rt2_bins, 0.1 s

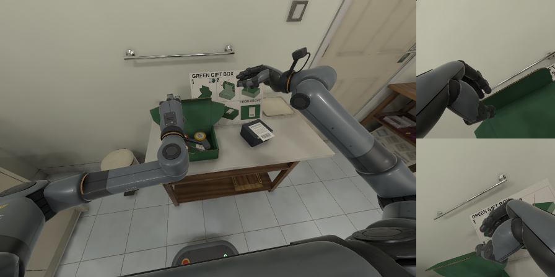R 593 -196 348, 26 89 -37, 96 -28 0, 24, tips 17 26 123, 25 67 125, 6 67 124, -13 40 67. L 557 40 275, 86 -1 -51, -51 -10 -85, 24, tips 16 -27 124, 25 -67 124, 6 -67 124, -13 -40 66. Base. Head -8 48. Camera 128 -11 579, 66 -9 -74, -14 -99 0

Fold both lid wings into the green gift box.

0 128 128 128 128 128 128 190 128 128 128 128 128 128 128 128 128 128 128 128 127 133 128 119 139 130 193 128 128 128 128 128 128 128 128 128 128 128 128 128 128 128 128 128
